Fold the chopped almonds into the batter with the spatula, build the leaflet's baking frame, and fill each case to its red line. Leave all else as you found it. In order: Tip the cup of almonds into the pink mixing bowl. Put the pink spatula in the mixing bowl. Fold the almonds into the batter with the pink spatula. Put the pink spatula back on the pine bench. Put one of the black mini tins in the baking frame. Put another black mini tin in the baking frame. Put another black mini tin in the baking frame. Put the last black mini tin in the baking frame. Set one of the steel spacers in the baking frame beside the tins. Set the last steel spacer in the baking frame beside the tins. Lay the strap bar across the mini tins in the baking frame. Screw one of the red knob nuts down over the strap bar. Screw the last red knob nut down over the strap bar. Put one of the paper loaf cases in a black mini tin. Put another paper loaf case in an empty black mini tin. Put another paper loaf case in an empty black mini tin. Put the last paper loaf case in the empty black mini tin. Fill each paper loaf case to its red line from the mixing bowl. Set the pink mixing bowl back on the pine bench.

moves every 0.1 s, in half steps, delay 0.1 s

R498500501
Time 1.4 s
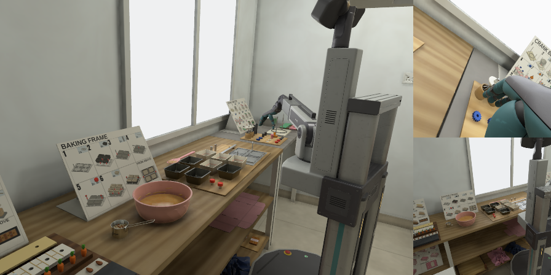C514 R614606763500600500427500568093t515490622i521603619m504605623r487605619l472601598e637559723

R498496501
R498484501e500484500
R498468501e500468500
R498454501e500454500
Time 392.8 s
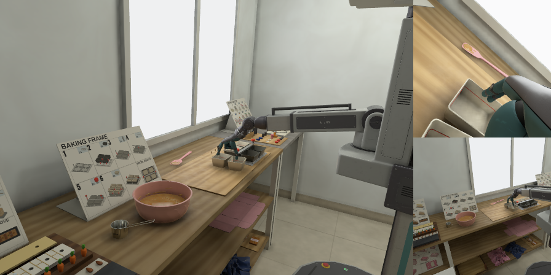C514 R533625634499600501412499548093t515490622i524604619m507605623r492531578l482532570e581571613

R491514509
R486506508
R486502508
R487500510
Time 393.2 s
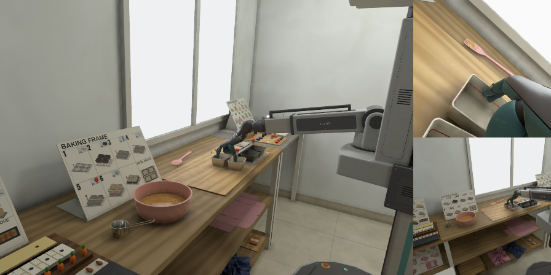C514 R531630635500600500412500548093t515490622i524604619m507605623r492531578l482532570e578575614

R489498509
hold
R499498503
R503484501
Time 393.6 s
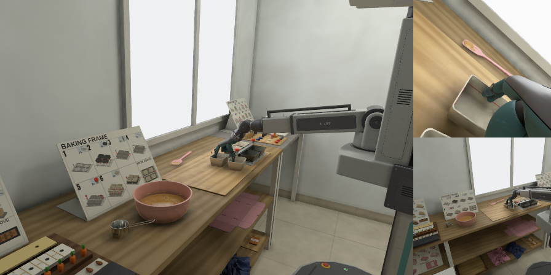C514 R529629636500600500412500548093t515489622i524604619m507605623r492531578l482532570e577575615

R506470499
R515464493500498500500
R527466488500494500500
R546476477500490500500
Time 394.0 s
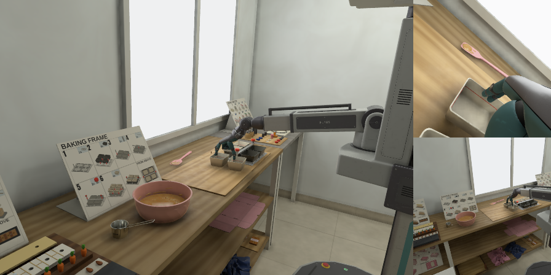C514 R530624635500600500412500547093t515489622i524604619m507605623r492531578l482532570e579570615

R561486470500486500500
R560492468500486500500
R552494474500488500500
R534496482500492500500
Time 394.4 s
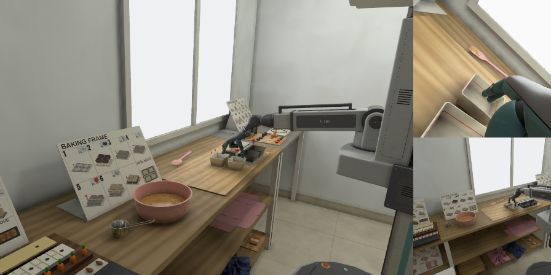C514 R543620628499600500408499538093t515490622i524604619m507605623r492531578l482532570e593567609

R520498491
R508498499497498499500
hold
hold
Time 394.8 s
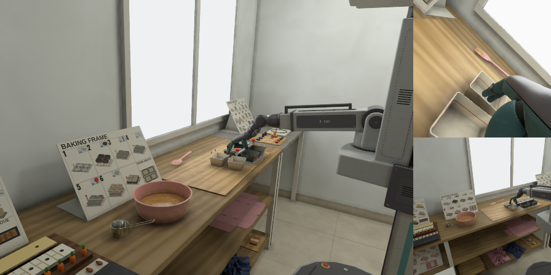C514 R547620626499600500406500535093t515490622i524604619m507605623r492531578l482532570e596566608

hold
R501510502t500504500i500497501m500497500
R501520502502500499500t500512502i500495502m500494501r500500499l501500500
R501524502t500501500i500499500m500499500r499500500l500500501
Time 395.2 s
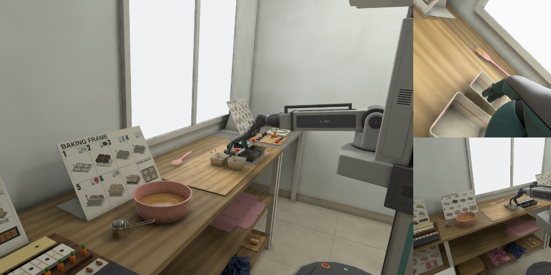C514 R547621626500600500406500535093t515492622i524602620m507604623r492531578l482532570e596568608

R501524502t500504500i500499500m500498500
R499522503t499497499m500501500
R499518503
hold
